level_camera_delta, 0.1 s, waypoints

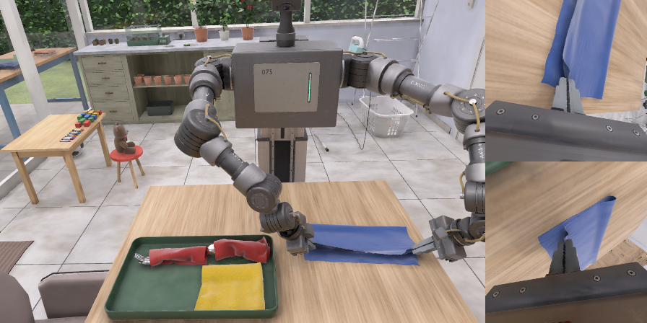R 175 722 789, 52 78 35, 5 -43 90, 2. L 478 722 755, -48 78 41, 6 -44 90, 2. Base. Camera 756, -2 48 88, 100 4 0

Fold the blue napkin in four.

R500512491500500500501 L499510491499500499501 B500500500
